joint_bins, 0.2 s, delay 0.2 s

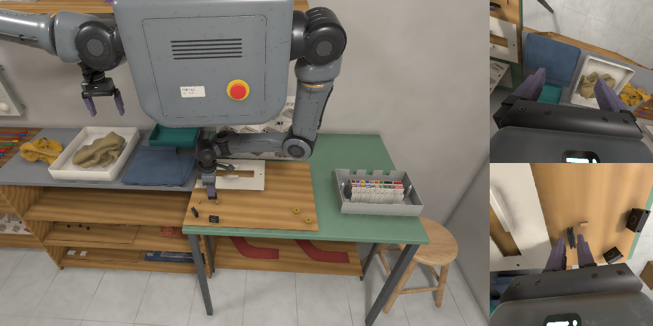R joints 8 4 -67 79 -37 -76 13, 201 75 55, 0 0 -100, -100 0 0, 24. L joints -12 102 -5 128 -69 -1 129, 310 436 378, 0 0 -100, 0 100 0, 94. Torso joints 741. Base. Camera -668 -65 926, 77 0 -64, -2 -100 -3

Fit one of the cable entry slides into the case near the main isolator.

128 128 129 127 128 130 127 65 128 128 128 128 128 128 128 255 128 128 128 128
